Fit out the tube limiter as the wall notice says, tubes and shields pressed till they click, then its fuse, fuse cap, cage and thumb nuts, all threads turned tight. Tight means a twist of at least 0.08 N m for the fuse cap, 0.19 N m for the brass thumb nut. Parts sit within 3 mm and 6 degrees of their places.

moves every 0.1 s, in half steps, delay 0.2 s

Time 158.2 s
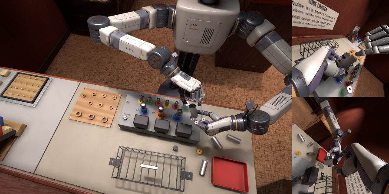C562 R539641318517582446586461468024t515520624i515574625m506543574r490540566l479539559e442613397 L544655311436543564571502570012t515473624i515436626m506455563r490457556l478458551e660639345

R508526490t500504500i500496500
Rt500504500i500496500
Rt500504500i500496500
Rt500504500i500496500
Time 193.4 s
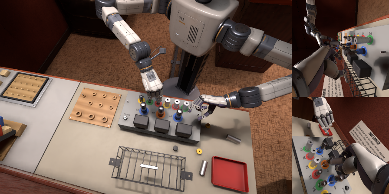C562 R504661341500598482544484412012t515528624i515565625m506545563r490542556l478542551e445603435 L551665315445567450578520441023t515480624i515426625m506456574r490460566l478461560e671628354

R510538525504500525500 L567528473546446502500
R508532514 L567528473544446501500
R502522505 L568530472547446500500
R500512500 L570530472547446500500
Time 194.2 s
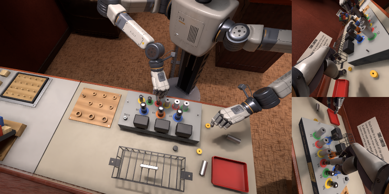C562 R507670347478597486546498411012t515528624i515565625m506545563r490542556l478542551e449600431 L578678306473592471591534524023t515480624i515426625m506456574r490460566l478461560e676611367

L583538464546444502500
L590542465546446502500
R500500500502500501500 L595546462544448501500
L602552461542450501500
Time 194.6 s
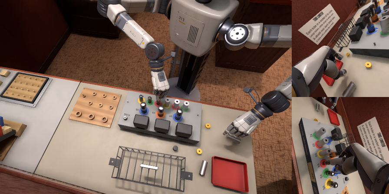C562 R507670347478597486546497411012t515528624i515565625m506545563r490542556l478542551e449600431 L593685301479597491575522563023t515480624i515426625m506456574r490460566l478461560e674603368

L589554467534458500500
L563554478523472500500
R500500500t500511497i502491498 L531540490511486500500
L512522496504496499500
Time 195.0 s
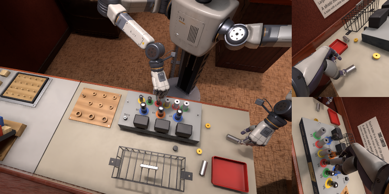C562 R507670347478597487546498411012t515528624i515565625m506545563r490542556l478542551e449600431 L611695295478597510551503586023t515480624i515426625m506456574r490460566l478461560e674605366

L504506499
hold
hold
hold
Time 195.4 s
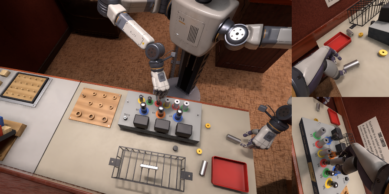C562 R507670347478597487546498411012t514529624i516566625m506545563r490542556l478542551e449600431 L613699294477596513548500587023t515480624i515426625m506456574r490460566l478461560e674606365

R501520503499500497500 L497516501t500499500i500501500
R501540503497500497500 L494532504t501494499i501506499m500500499r500499499l501500499
R501558503497500497500e492536493 L492546505t500499500i500501500m500500501r500499500l501500500
R500558500 L492548505m500500501
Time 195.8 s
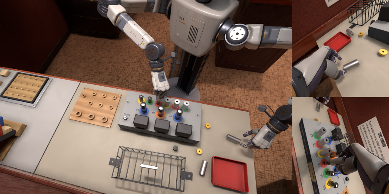C562 R507673347479597486546497411012t514529624i516566625m506545563r490542556l478542551e448603430 L613701295477597513549500587021t515478624i515428625m506456573r490460566l479461559e674607364

R500558500 L494542504r500500501
R500552500 L494530504
R500542500 L497516503
R499532502t502510498i501490497
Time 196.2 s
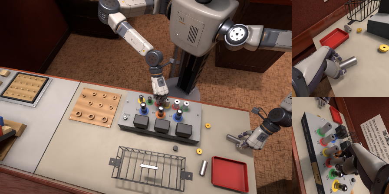C562 R507684347480597485546496411012t514529624i516566625m506545563r490542556l478542551e448610428 L612709295477597513549500587021t515479624i515427625m506457574r490460566l479461560e673610360

R500524500
R499528502
R498530499
R497538501
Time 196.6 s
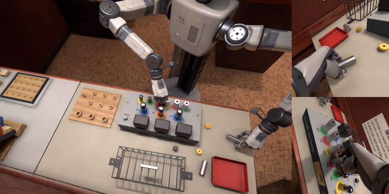C562 R507687347479597484546495412012t514528624i516565625m506545562r490542556l478542551e447613428 L612710296477597513549500587022t515479624i515427625m506457574r490460566l479461560e672611360

R497538501
R497534503 L498502495
R499518504e504500495
R499502504e502486501
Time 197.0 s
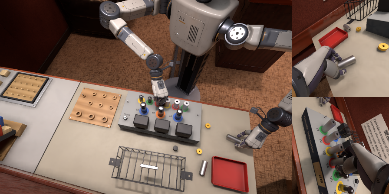C562 R507688347480596483546494412013t514527624i516563624m507545561r490542556l478542551e447615428 L612710296477597512549500587022t515479624i515427625m506457574r490460566l479461560e672611359

R499498502e502486501
Re503494499
R499500502
hold
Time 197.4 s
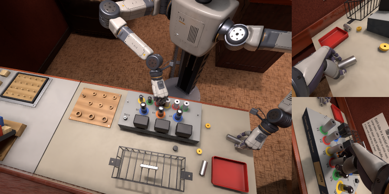C562 R507687347480597485546496411012t514528624i516564625m506545562r490542556l478542551e447612428 L611710295477597513549500587022t515479624i515427625m506457574r490460566l479461560e672611359

hold
Rt501505499i501495499 Lt500495500i500505500
Rt500499500i500499500
Rt500498500i500502500 Lt500495500i500505500
Rt500496500i500504500 Lt500496500i500505500
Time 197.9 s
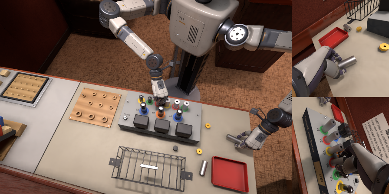C562 R507687347480597485546496411013t514527624i516566625m506545563r490542556l478542551e447612428 L611710295477597513549500587016t515475624i515431625m506457574r490460566l479461560e672611360

Rt501490500i500510500m500500502r500499502l500499501 Lt500496500i500505500
Rm500500505r500497503l501498505 Lt500499500i500502500
Rm500499506r500499506l500499503 Lt500496499i500505498m500500499r500500499l500500499
Rt500498500m500499511r500499504l501498503 Lt501491498i501510497m500500497r500500497l500500498
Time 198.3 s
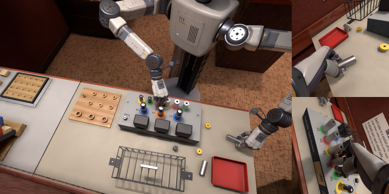C562 R507687347480597485546496411026t515519624i515575625m506545565r490541558l478541553e447612428 L611710295477597513549500587013t515473625i515433626m506457574r490460566l479461560e672611360

Rm500500509l501498503 Lt501489497i501511497l501500497
Rm499502509r500500502 Lt501489497m500500497r500500497
R499492497m499502508r500500502 L494486500t501488497i502511497m500500497r500500497l501500497
R499472497r500500502l500500502 L484458503m500500497e492462504
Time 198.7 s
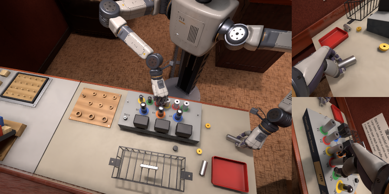C562 R507687347480597485546496411028t515517624i515576625m506543573r490540563l479538557e447612428 L611710296477597513549500587011t515472624i515435625m506456571r490460563l480461557e672611359

R494448493496504492500m500501505r500500502 L456432509501502503500m500500497r500500497l500500498e483442500
R484428492490514479500m501500500r500500502 L421420518504504506500m500500497l500500498e469430486
R476424491485522465500m500499498l500501501 L388422527505506510500m500500497r499500497l500500498e457432472
R470432489484524458500 L374430531507508511500e447436459
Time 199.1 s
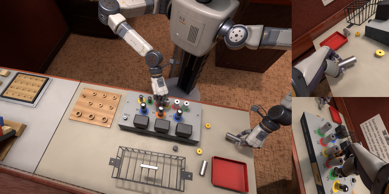C562 R506679346484597483543491410029t515517624i516577625m506544580r490540565l479538559e446608431 L604699297476596514549500587011t515472624i516435625m506456567r491460560l479461554e669601359

R469444486483526453500m500499496 L368436530508508514500m500500497r500499498l500499499
R471452487481526453500m500500497 L368440528510510514500
R473456488481528453500m500500498 L368442528509510516500
R472458490481528453500m500500499 L368440530511510517500m500499499r499499499l500499499
